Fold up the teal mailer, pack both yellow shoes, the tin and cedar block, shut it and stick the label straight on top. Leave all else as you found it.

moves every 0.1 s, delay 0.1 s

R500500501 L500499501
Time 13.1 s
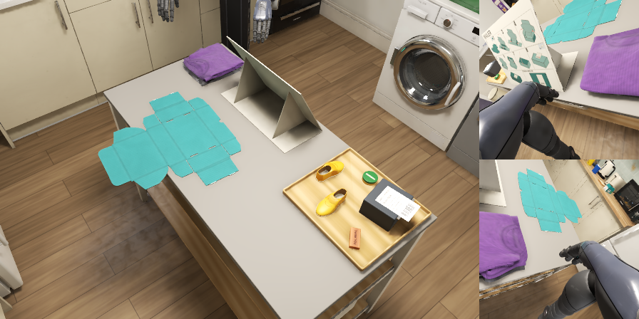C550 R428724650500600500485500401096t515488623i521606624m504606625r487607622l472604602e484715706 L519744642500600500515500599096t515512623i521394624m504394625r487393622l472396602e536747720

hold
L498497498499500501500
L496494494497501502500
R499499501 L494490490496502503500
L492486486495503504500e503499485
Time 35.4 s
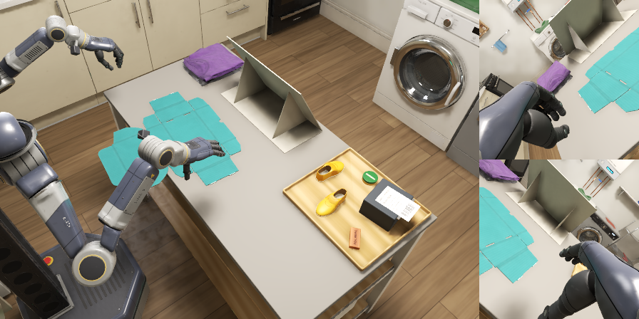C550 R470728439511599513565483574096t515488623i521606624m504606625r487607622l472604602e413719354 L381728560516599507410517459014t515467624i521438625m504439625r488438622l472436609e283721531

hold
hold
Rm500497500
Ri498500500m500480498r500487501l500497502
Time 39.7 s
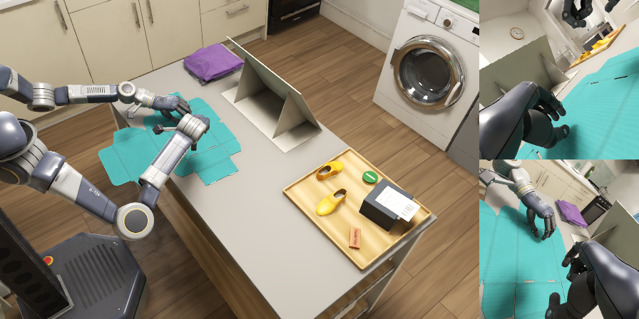C550 R461745481500599514498486599030t516516607i516578608m506544574r490540566l479539559e432715379 L445769526556582491419557513014t515467624i521438625m504439625r488438622l472436609e320734521

L499504500
L498504500
L498505500
L499506500
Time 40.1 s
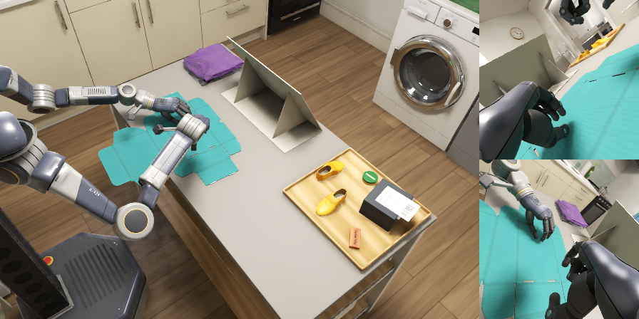C550 R461745481500599514498486599030t516516607i516578608m506544574r490540566l479539559e432714379 L445771526557582491419557513012t515465624i521438625m504439625r488438622l472436609e321735519

L500508499t500503501
L500498499t500505501
Lt500508502
Lt500508502
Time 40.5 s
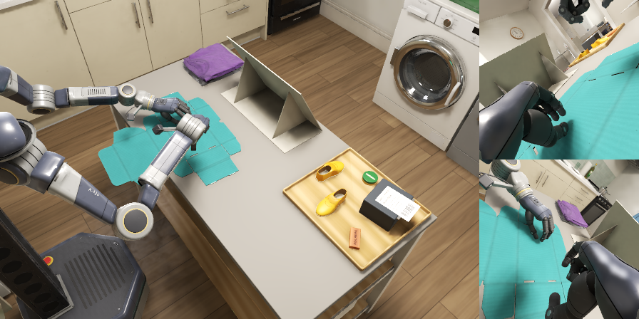C550 R461745481500599514498486599030t516516607i516578608m506544574r490540566l479539559e432715380 L445771526556582491419557513012t515466624i521438625m504439625r488438622l472436609e321735519

Lt499505501
hold
hold
L498504500t500505501
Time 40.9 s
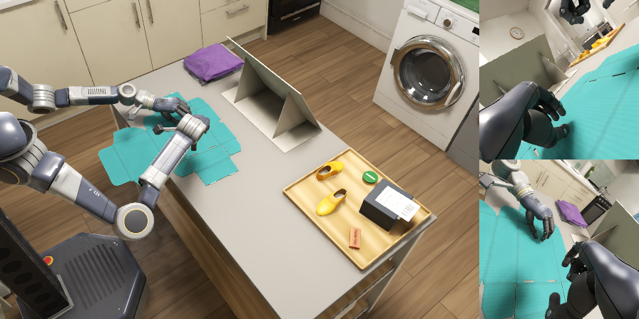C550 R461745481500599514498486599030t516516607i516578608m506544574r490540566l479539559e432715379 L445771526557582491419557513013t515466624i521438625m504439625r488438622l472436609e321735519

L498508500
L498510499
L499512499t499509502
Lt499511503
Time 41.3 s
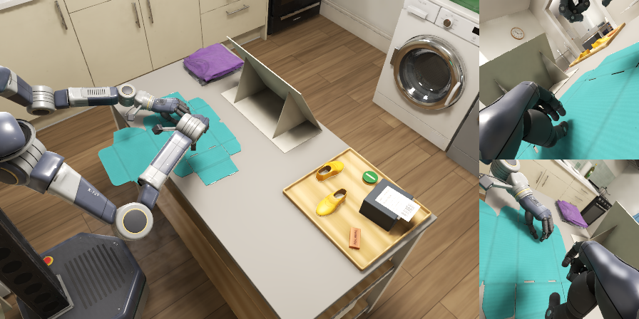C550 R460745481500599514498486599030t516516607i516578608m506544574r490540566l479539559e432714380 L444772526557582491419558512007t516461622i521438625m504439625r488438622l472436609e321736518

L501509498t498514504
Lt498517505
Lt497519505
R499502498500499500500 Lt497521505
R494517491499496500500 Lt497523505
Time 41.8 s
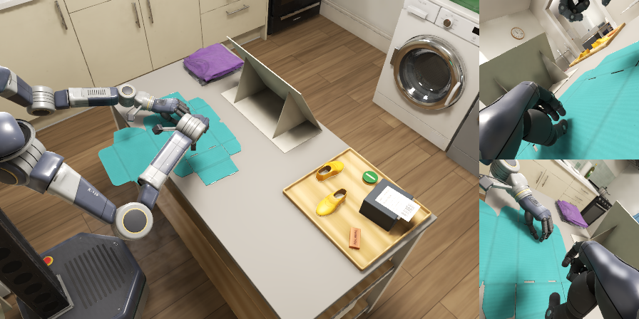C550 R460745480500599514498486599030t516516607i516578608m506544574r490540566l479539559e432715379 L445772526557582491419558512006t516459622i521438625m504439625r488438622l472436609e321736518

R488534484497492500500 Lt497525505
R486542481497490500500 Lt497526504
R488543482497491500500e485514493 Lt497527504
R493544488496493499500e490510498 Lt497528504
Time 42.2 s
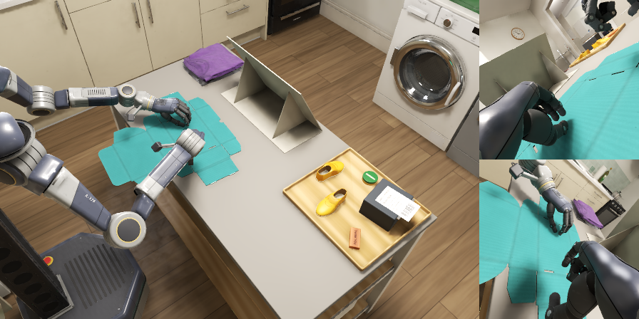C550 R455762473499599510485489598030t516516607i516578608m506544574r490540566l479539559e425721376 L445772526557581491419558512008t516461623i521438625m504439625r488438622l472436609e321735518

R498543495496495499500e494508505 Lt497529503
R499534499e496507506 Lt497530503
R499522501 Lt497531503
R497511504 Lt497532503
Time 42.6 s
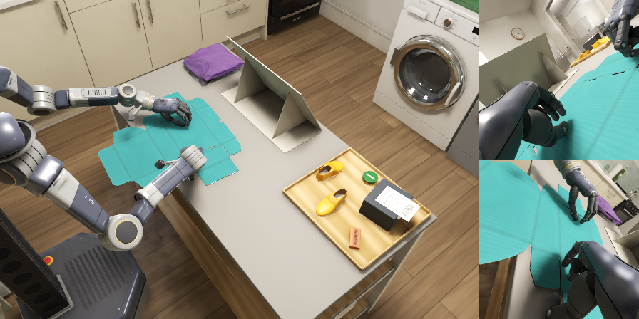C550 R454777471499600507481493598030t516516607i516578608m506544574r490540566l479539559e423725378 L445772526557581491420558512009t516463623i521438625m504439625r488438622l472436609e321736518

R497505506 Lt497532503
R496503506 Lt497533503
R496503506 Lt497533503
R496502507501500501500t501500500 Lt497533503
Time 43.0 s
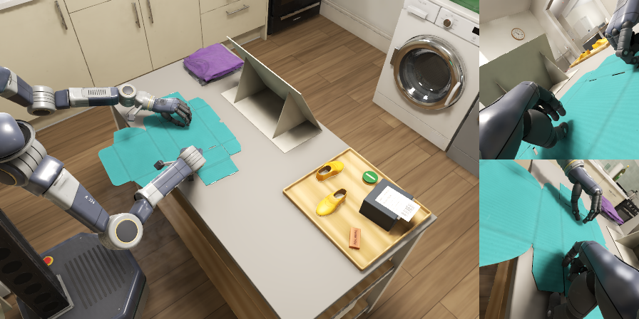C550 R453777473499600507481493598030t515516607i516578608m506544574r490540566l479539559e423725379 L445772526558581491420558512010t515464623i521438625m504439625r488438622l472436609e322735518

R496501506502500502500 Lt497534503
R496499505505500503500
R497497504507500505500t502502499 Lt498534503
R497495503509500506500 Lt498534502
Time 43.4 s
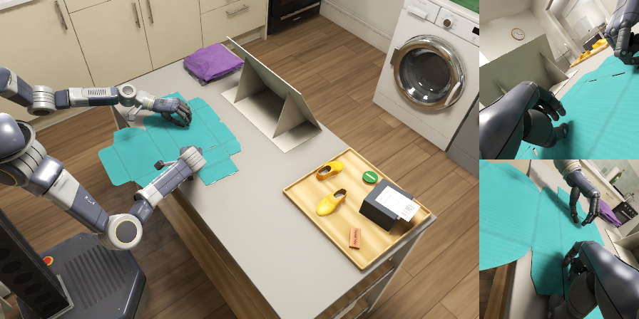C550 R453777474496599512481487597032t515514608i516578608m506544574r490540566l479539559e421726379 L445771526558581491420558512012t515465623i521438625m504439625r488438622l472436609e322735518

R497493503509500506500t503503499 Lt498534502
R499491503510500506500t502503499 Lt499534502
R499491502512500506500 L498513499
R498491502512500507500t501503499
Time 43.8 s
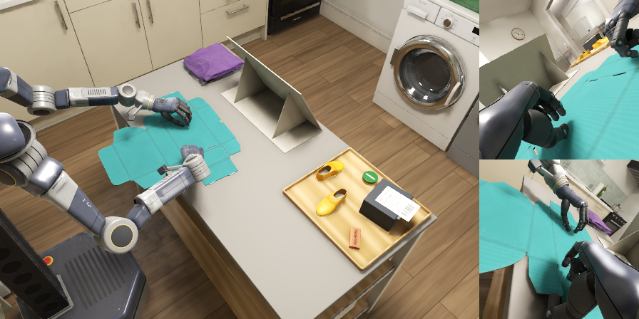C550 R453773474487595527483471594031t516515607i516578608m506544574r490540566l479539559e418729379 L445771526557581491420558512013t515466624i521438625m504439625r488438622l472436609e321735518

R498489502512500508500
R498488504510500507500t501503499 Lt499533502
R496487506508500505500
R494487511505500503500e500500501
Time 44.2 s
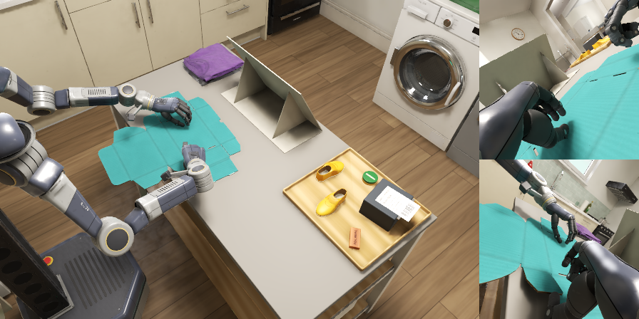C550 R452768475479589541486456589029t517517607i516578608m506544574r490540566l479539559e415731379 L445771526557581491420558512013t515466624i521438625m504439625r488438622l472436609e322735519

R491488515501500501500t500501499e503498501 Lt500533502
R488492520498500499500e504497503
R488493521496500497500
R488494520495500497500t499499500 Lt499532502
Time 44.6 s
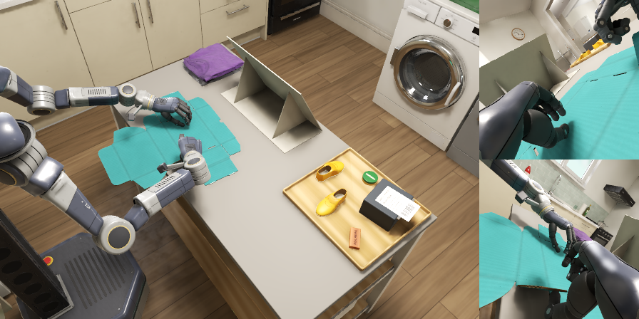C550 R448764482479590539485458590028t517518606i516578608m506544574r490540566l479539559e417730381 L445771526558581491420558512013t516466624i521438625m504439625r488438622l472436609e322735518

R488496520496500498500
R488499520497500498500t499498500
R489502520497500498500
R489506519497500498500
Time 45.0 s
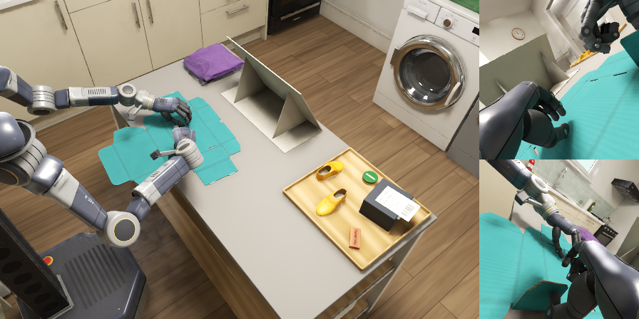C550 R443764490482592534484464592029t516517607i516578608m506544574r490540566l479539559e420729385 L445771526558581491420558512012t516466623i521438625m504439625r488438622l472436609e322735518

R490509518497501498500t500499500
R491512516497501498500
R491515515497500498500e504499510
R492517513e503499509
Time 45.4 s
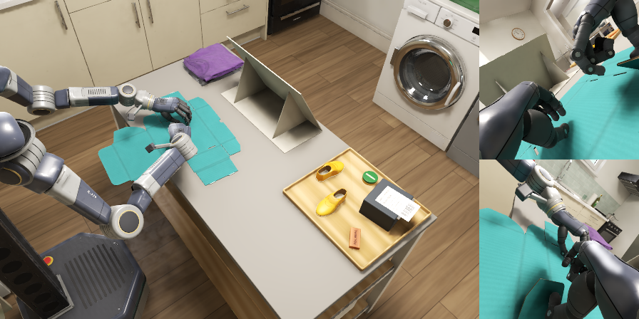C550 R439769497485594529483468593030t516516607i516578608m506544574r490540566l479539559e421728389 L445771526558581491420558512012t516465623i521438625m504439625r488438622l472436609e321735518

R495517510498500499500e501500509
R497512505498500499500
hold
hold
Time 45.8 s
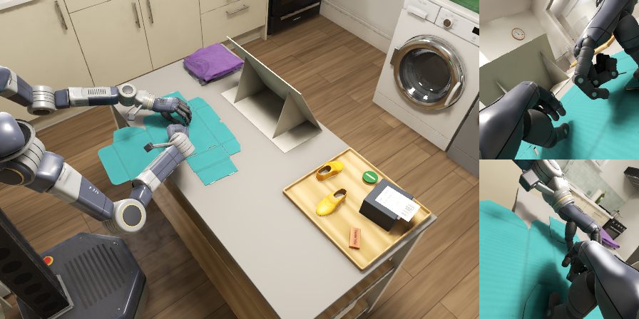C550 R437773500486595527483471594030t516516607i516578608m506544574r490540566l479539559e422728392 L445771526558581491420558512012t516465623i521438625m504439625r488438622l472436609e322735518

R502491497501500497500
R504480493502501495500
R506473489502500495500
R507473486500498495500
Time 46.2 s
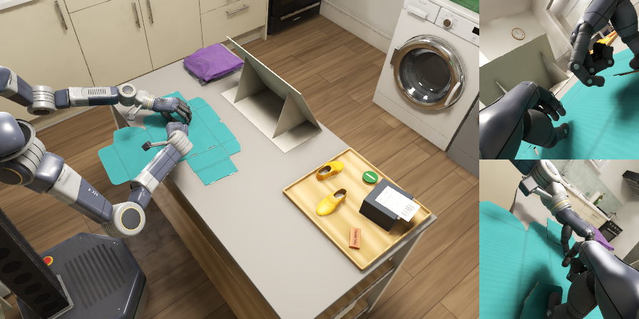C550 R439766497492595529481470594030t516516607i516578608m506544574r490540566l479539559e422728388 L445771526558581491420558512012t516465623i521438625m504439625r488438622l472436609e321735518

R510474481496496496500 Lt498532502
R511475477492492498500e520478491
R507477476490486497500
R500479477490479496500
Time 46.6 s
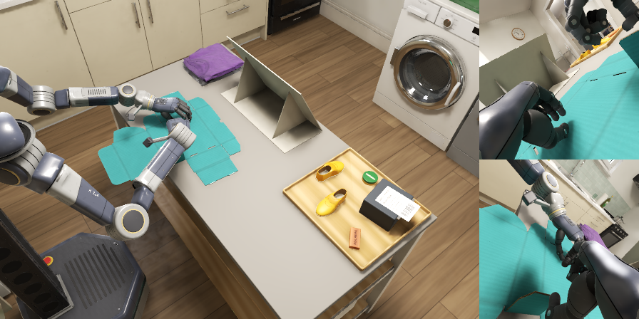C550 R443755487495598519468480593030t516516607i516578608m506544574r490540566l479539559e429719384 L445771526558581491420558512012t516465623i521438625m504439625r488438622l472436609e321735518

R495480479490475496500 Lt498533503
R494482481491476497500
R495489488495485498500
R498496496498494500500
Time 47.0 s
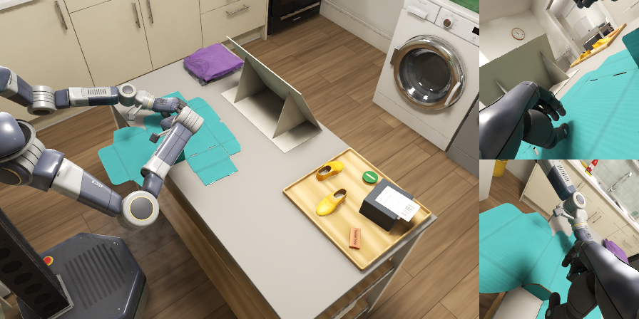C550 R441748479496600506441493580030t516516607i516578608m506544574r490540566l479539559e435711386 L445771526558581491420558512012t516465623i521438625m504439625r488438622l472436609e321735518

hold
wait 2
Lt498533502
R500501501
R501502502
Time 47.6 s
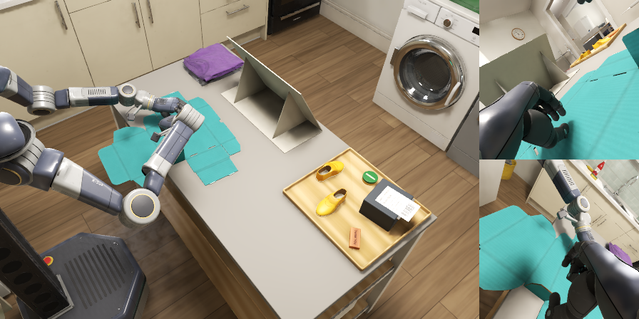C550 R441748479496600506440493579030t516516607i516578608m506544574r490540566l479539559e436711387 L445771526558581491420558512012t515465623i521438625m504439625r488438622l472436609e321735518

hold
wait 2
Rt500500501i500501501
Rt501496507i500506509m500500510r500500503l500500501
Rt504488514i501516516m499508529r499499521l501497511 Lt498534503
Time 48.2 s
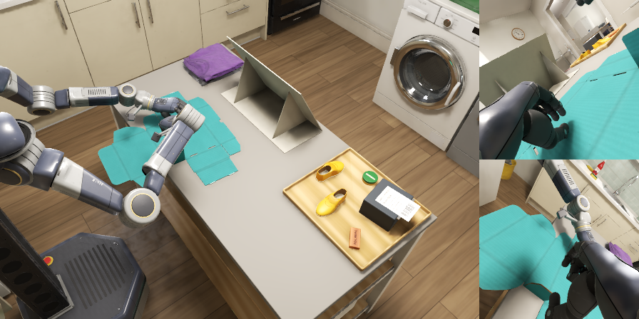C550 R441748479496600506440493579032t516515609i516580611m506543576r490540566l479539559e436711387 L445771526558581491420558512012t515465623i521438625m504439625r488438622l472436609e321735518

Rt499479515i502522514m498536546r498522548l500507536
Rt498478509i504520506m498558539r497553552l494538548
Rt498484503i503510501m499553521r498565533l492561533
Rt500493500i503504500m499528505r499542509l493553510
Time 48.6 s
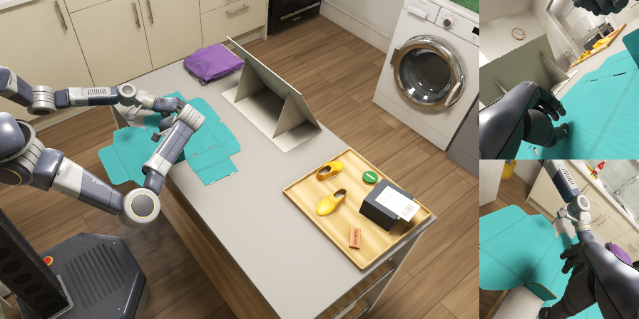C550 R441748479496600506440493579087t516493624i519604624m504586625r488572621l476558605e436711387 L445771526558581491420558512012t515465624i521438625m504439625r488438622l472436609e321735518

Rt500497499m500512499r500517499l499528495
Rm500505500r500508498l500512495
Rl500508496 Lt498534501
Rt499499500m500501500
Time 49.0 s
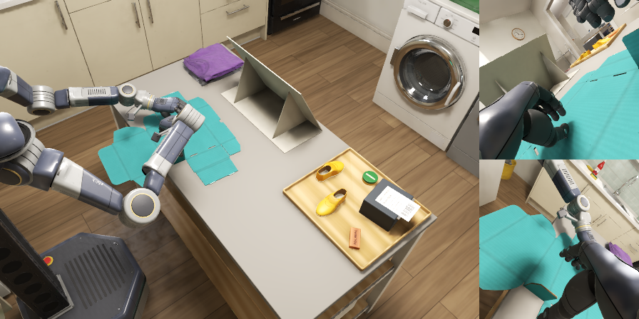C550 R441748479496600506440493579096t516488623i521606624m504607626r487605622l472602604e436711387 L445771526558581491420558512012t515466624i521438625m504439625r488438622l472436609e321735518

hold
hold
R499504500t500511502i500496501m500495500r500494500l500496502
R499508500t500512501i500488501m500488500r500487500l501491505 Lt498533503
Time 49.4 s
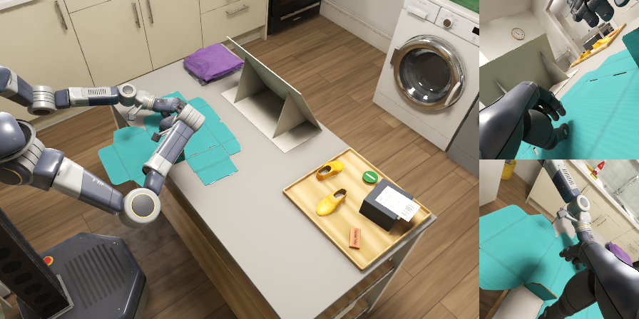C550 R441749479496600506440493579096t515490624i521605625m504605625r487605621l472603603e436711387 L445771526558581491420558512012t515466622i521438625m504439625r488438622l472436609e321735518

R499510501500501500500t500511501i500487501m500488500r500487500l500490505e499501499
R499509501t500511500i500488500m500488500r500487500l500489504
R500509501t500512500i500489500m500488500r500487500l500490502
R500510501t500512500i500489500m500488500r500487500l500489501
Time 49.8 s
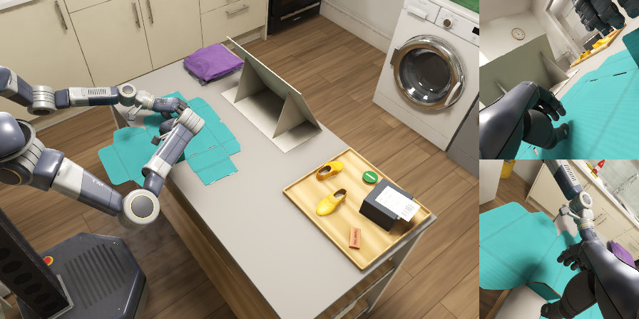C550 R441753479496600506440493580069t515505625i521588626m504590625r487588621l472588609e435712387 L445771526558581491420558512012t515466623i521438625m504439625r488438622l472436609e322735518

R499509501t500511500i500489500m500488500r500488500l500488500
R499509501t500510500i500489500m500488500r500495500l500495500
R499508501t500502500i500499500m500499500r500497500l500497500
R500508501t501513498i500494499m500497499r500496500l500497500
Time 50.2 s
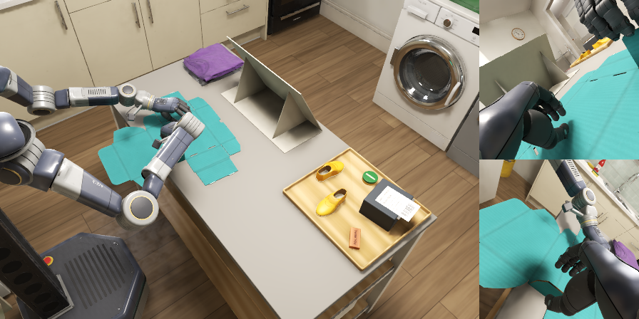C550 R441757479496600506440493580044t515517625i521576626m504576625r487577621l472579609e434714387 L445771526558581491420558512012t515466623i521438625m504439625r488438622l472436609e321735518

R500508500t500503500i500497500m500497500l500497500 Lt499532503
R500508500t500502500i500498500m500498500
R500508500t501510498i500493499m500495499
R500508501t500499500i500499500m500499500
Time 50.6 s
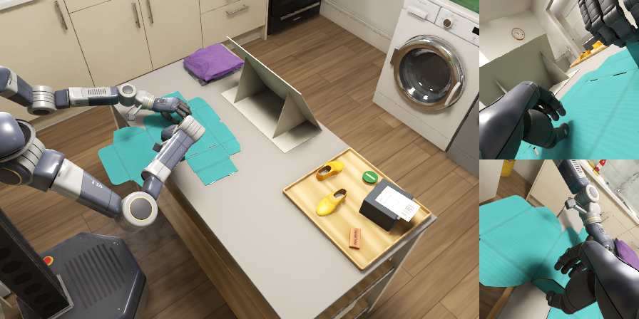C550 R441760479496600506440493580036t515523624i521573625m504575625r487574621l472576609e433715387 L445771526558581491420558512012t515465623i521438625m504439625r488438622l472436609e321735518

R500508501
R500508500 Lt499532503
R500508500i500502500
R500508500
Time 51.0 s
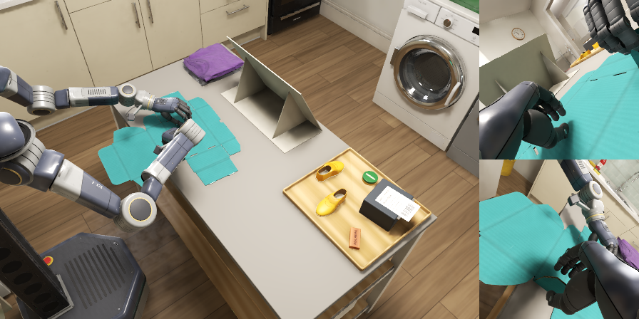C550 R441764479496600506440493580037t515521624i521573625m504574625r487574621l472576609e432717388 L445771526558581491420558512012t516465623i521438625m504439625r488438622l472436609e321735518

R500508501
R500508501
R500508500
R500508500
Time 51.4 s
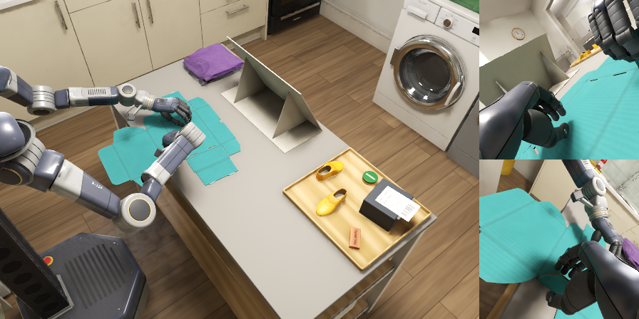C550 R441767479496600506440493580038t515521624i521573625m504574625r487574621l472576609e431718388 L445771526558581491420558512012t516465623i521438625m504439625r488438622l472436609e321735518

hold
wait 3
Lt498533502
R501500500
hold
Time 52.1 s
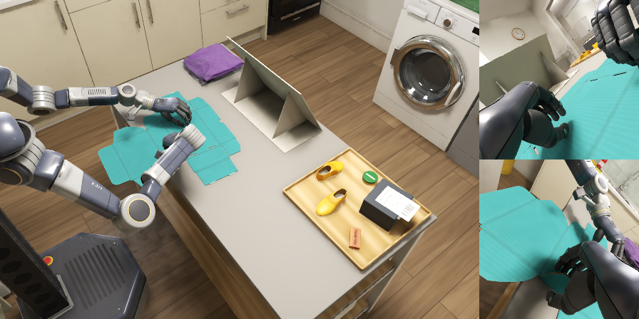C550 R441768479496600506440493580038t515521624i521573625m504574625r487574621l472576609e430718388 L445771526558581491420558512012t516465623i521438625m504439625r488438622l472436609e321735518

hold
hold
Rt500504500i500495500m500495500r500495500l500495500 L498489498
L496468499e490488521
Rt500504500i500495500m500495500r500495500l500495500 L485461506500496503500e480484527
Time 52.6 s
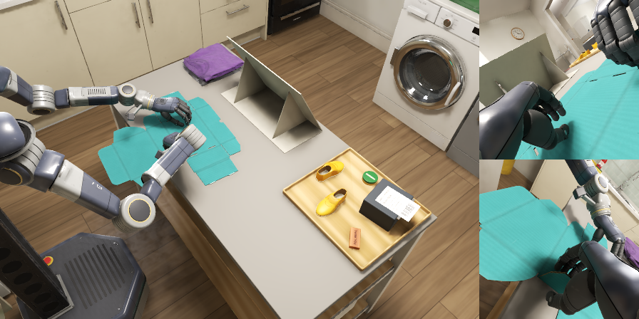C550 R441769479496600506440493580034t515522624i521571625m504571625r487571621l472573609e430718388 L445768526556582491419557513032t514485626i521438625m504439625r488438622l472436609e319733523

Rt500504500i500495500m500495500r500495500l500495500 L470465512499492506500t501488500e471486522
Ri500495500m500495500r500495500l500495500 L460472515498490508500t501475500e468494509
Rt500503500i500495500m500495500r500495500l500495500 L456477518498489510500t501474499
R499500499t500504500i500495500m500495500r500495500l501495500 L454480520498488511500t501484498
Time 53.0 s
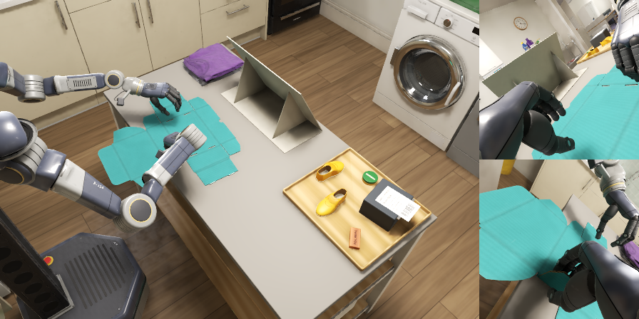C550 R441768479496600506440493580025t515526624i521566625m504566625r487566621l472568609e430718388 L434755531551586496414551504031t514484626i521438625m504439625r488438622l472436609e309730528

Rt500504500i500495500m500495500r500495500l501495500 L454481522498487511500
Rt500504500i500495500m500495500r500495500l500495500 L455481521498487512500
Rt500504500i500495500m500495500r500495500l500495500 L454481521498488512500
Rt500504500i500495500m500495500r500495500l500495500 L454480521498488511500e482492506
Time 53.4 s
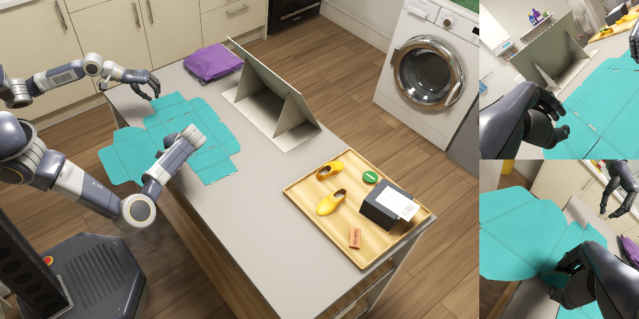C550 R441768479496600506440493580013t515531624i521559625m504559625r487559621l472561609e430718388 L412746541535594502408535483015t515468624i521438625m504439625r488438622l472436609e296732523

Rt500504500i500495500m500495500r500495500l500495500e503497500 L454480521498488511500
Rt500504500i500494500m500495500r500495500l500495500 L454480521498488512500
R498499500500501499500t500504500i500495500m500495500r500496500l500496500 L454481521498488512500
R492500502500506500500t500504500 L455481521498488512500
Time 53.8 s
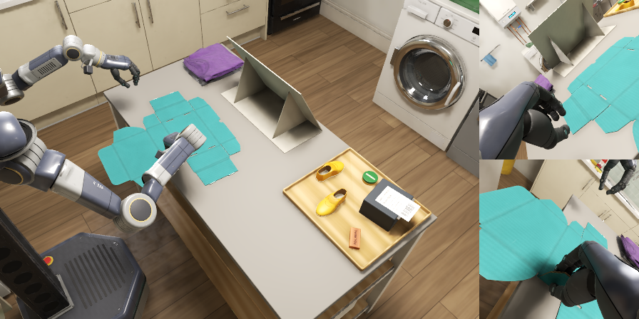C550 R441768479496600505440493580003t515536624i521553626m504553626r487553622l472555609e431718387 L391738551519598504408519465015t515468624i521438625m504439625r488438622l472436609e288727527

R485500504500511500500t500505498i500496498m500499499r500495500l500495500 L458481519498489511500
R482500505500514500500t502517494i499491496m500497498 L473488511498493507500
R482500507500514500500t503527488i499486493m501494496 L490496503
R483500508500514500500t504530486i499485493m501493496r501494497
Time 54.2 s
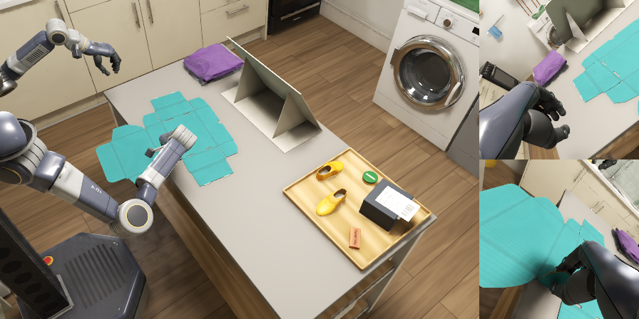C550 R435768481497600506455493589000t515537624i521551625m504551625r487550623l472550609e427722384 L376732557507600503412508452015t515468624i521438625m504439625r488438622l472436609e285723530

R484500509500514500500i498484493m501492496r502493497
R484500510500514500500
R485499509501513500500i499483492e494506499 L499499499
R489499505501508500500i496481491r501497498
